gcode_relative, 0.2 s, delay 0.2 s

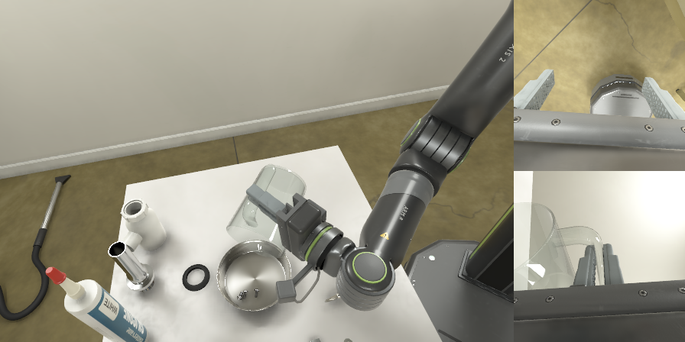R 485 -541 227, -18 -98 4, 13 2 99, 9. L 641 234 108, 0 0 -100, 0 -100 0, 110. Camera 734 -317 640, -52 -45 -73, -57 81 -9

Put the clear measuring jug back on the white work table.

T1 G91 G1 X-23.1 Y-3.7 Z0.6 A1.4 B-8.1 C-0.1 S0.0
